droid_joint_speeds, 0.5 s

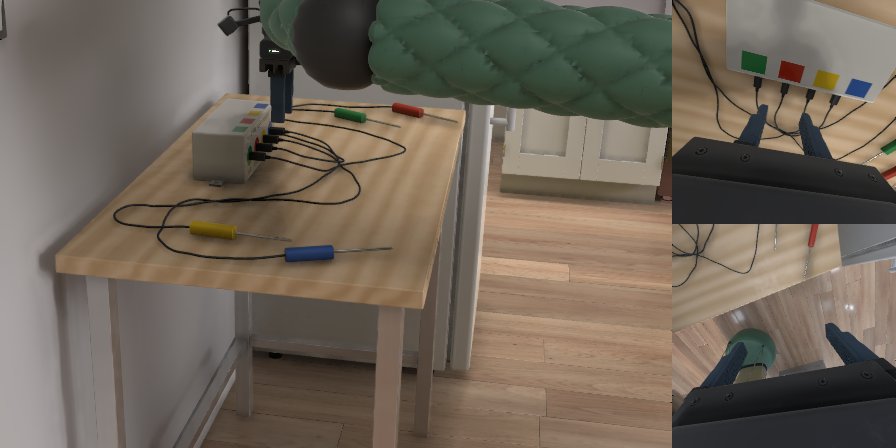R joints 136 81 -119 120 -76 101 -142, 579 -504 285, 0 0 -100, 0 -100 0, 110. L joints 91 0 -92 67 91 -88 74, 854 -241 100, 0 0 -100, 13 -99 0, 45. Torso joints 495. Camera 306 1262 562, 27 -89 -38, -95 -30 2

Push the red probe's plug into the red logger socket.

[0.00, -0.01, 0.00, -0.01, 0.01, 0.01, 0.00, 0.00, 0.12, 0.01, 0.06, 0.17, 0.07, -0.10, 0.17, 0.00, -0.006]
